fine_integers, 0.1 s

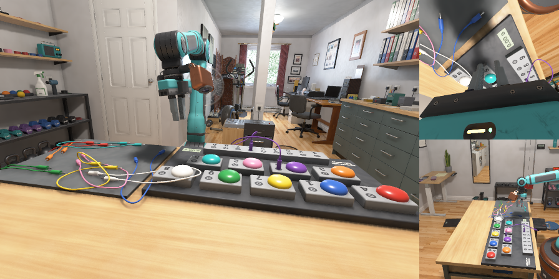R 521 160 160, 2 15 -99, -98 21 1, 24. Base. Camera 1115 511 289, -89 -35 -29, -38 92 3
52121,16018,16028,-19067,23523,1569,2397,0,0,0

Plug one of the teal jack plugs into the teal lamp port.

51341,8912,15502,-21612,19926,3056,2397,-6,-15,-1
